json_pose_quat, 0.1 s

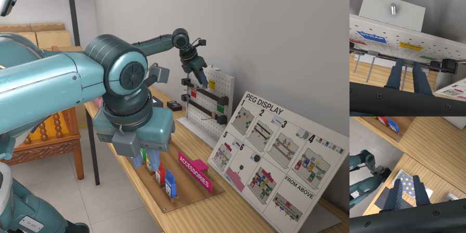R 306 -354 308, 25 34 -91, 79 -61 -1, 22. L 721 234 251, 51 4 -86, 10 -99 2, 21. Base. Camera 196 -765 574, 34 85 -39, 93 -37 0
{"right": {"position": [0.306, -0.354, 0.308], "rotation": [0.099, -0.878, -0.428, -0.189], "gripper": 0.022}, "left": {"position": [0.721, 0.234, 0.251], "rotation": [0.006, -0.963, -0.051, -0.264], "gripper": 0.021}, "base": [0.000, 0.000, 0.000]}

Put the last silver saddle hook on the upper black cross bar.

{"left": {"position": [0.727, 0.235, 0.239], "rotation": [0.007, -0.963, -0.049, -0.267], "gripper": 0.000}}
